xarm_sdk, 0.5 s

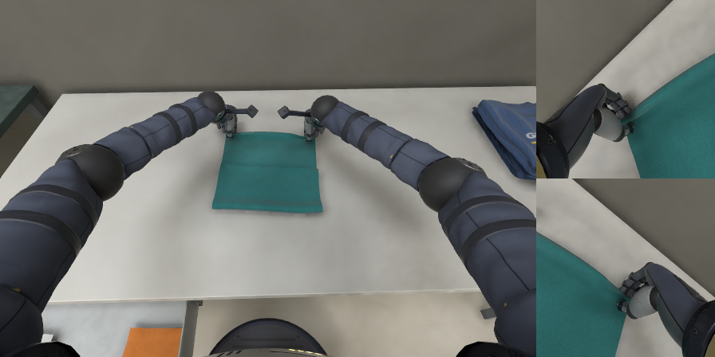R 722 -133 817, 1 0 -100, 100 -7 1, 13, tips 15 31 124, 21 59 126, 4 59 125, -12 60 122, -28 61 109. L 741 121 816, 2 0 -100, -100 7 -2, 16, tips 15 -30 124, 21 -62 125, 4 -60 125, -13 -56 122, -28 -60 109. Base. Head 0 54. Camera 121 0 1410, 59 0 -81, 0 -100 0
right.set_servo_cartesian([722.4, -132.5, 816.8, 179.2, 0.0, 86.1])
right.set_gripper_position(115)
right.move_thumb(15.4, 31.0, 124.4)
right.move_index(21.1, 59.4, 125.6)
right.move_middle(4.0, 58.6, 124.9)
right.move_ring(-12.5, 59.6, 121.6)
right.move_little(-27.8, 61.2, 109.1)
left.set_servo_cartesian([740.8, 121.1, 816.1, -178.8, 0.0, -93.8])
left.set_gripper_position(140)
left.move_thumb(14.5, -30.1, 123.6)
left.move_index(20.9, -62.1, 125.2)
left.move_middle(3.9, -59.8, 125.2)
left.move_ring(-12.7, -56.4, 121.9)
left.move_little(-28.0, -60.4, 109.0)
base.move(0.0, 0.0, 0.0)
head.move(0.0, 54.1)

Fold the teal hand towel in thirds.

right.set_servo_cartesian([717.5, -133.8, 811.0, 179.4, 0.3, 86.2])
right.set_gripper_position(0)
right.move_thumb(14.5, 39.6, 124.6)
right.move_index(21.4, 50.4, 125.4)
right.move_middle(4.0, 50.6, 125.2)
right.move_ring(-12.5, 50.0, 121.7)
right.move_little(-28.0, 51.5, 109.2)
left.set_servo_cartesian([737.1, 122.3, 811.1, -178.9, 0.1, -93.8])
left.set_gripper_position(0)
left.move_thumb(14.8, -38.1, 124.3)
left.move_index(21.0, -53.9, 125.5)
left.move_middle(3.8, -49.8, 125.6)
left.move_ring(-12.7, -47.8, 121.5)
left.move_little(-27.4, -50.7, 109.1)
head.move(0.0, 54.0)
